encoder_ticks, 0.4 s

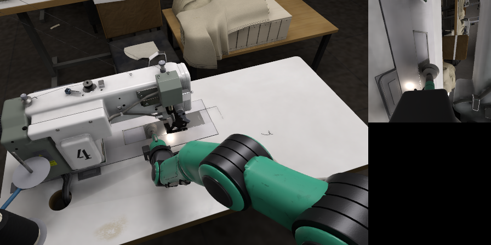R joints 63 83 16 50 41 -40 -112, 290 -694 18, 0 -91 -41, 0 -41 91, 40. Torso joints 738. Camera 319 -98 744, -15 -62 -77, -96 29 -5
2762,2988,2233,2618,2509,1596,778,40,738

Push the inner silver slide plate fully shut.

2791,2963,2259,2643,2454,1585,819,40,738
